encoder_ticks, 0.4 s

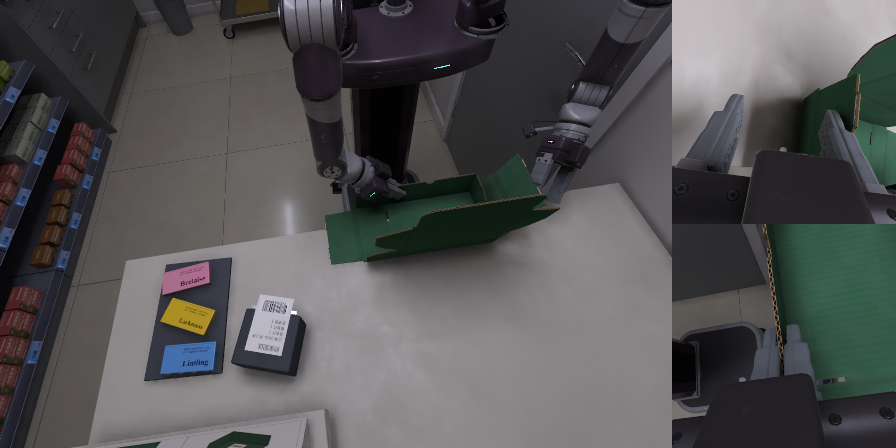R joints 8 55 12 113 -98 -45 -1, 385 -78 910, 1 70 -71, 100 0 1, 7. L joints 25 40 27 110 -59 -48 47, 486 227 957, 64 -41 -65, -1 -85 53, 70. Torso joints 797. Base. Camera 852 -238 1605, -50 -1 -87, 13 99 -9
2141,2675,2185,3330,938,1538,2040,7,2328,2502,2358,3301,1376,1500,2583,70,797,0,0,2048

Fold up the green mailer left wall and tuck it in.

2141,2687,2186,3320,938,1538,2040,0,2161,2423,2385,3357,1590,1543,2506,75,800,0,0,2048
